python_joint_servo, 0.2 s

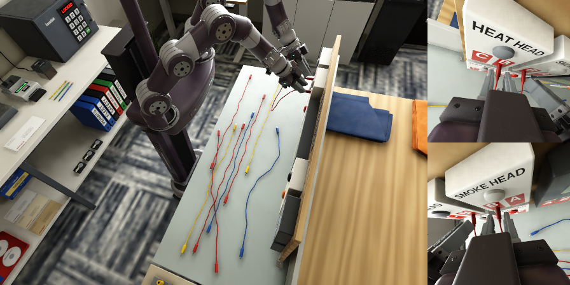R joints -45 46 7 89 85 -18 -40, 529 179 254, 64 20 -74, -1 -96 -27, 23. L joints 23 31 15 113 -65 -30 53, 530 276 251, 64 -22 -73, 0 -96 29, 23. Torso joints 864. Base. Camera 537 -629 1031, -29 47 -84, 92 36 -12
right.servo_j([-0.783, 0.804, 0.128, 1.554, 1.484, -0.319, -0.706])
right.gripper.move(0.023)
left.servo_j([0.395, 0.547, 0.260, 1.970, -1.127, -0.524, 0.932])
left.gripper.move(0.023)
torso.move(0.864)
base.move(0.000, 0.000, 0.000)

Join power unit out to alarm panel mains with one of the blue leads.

right.servo_j([-0.791, 0.653, 0.205, 1.688, 1.404, -0.367, -0.574])
left.servo_j([0.373, 0.416, 0.315, 2.068, -0.968, -0.494, 0.830])
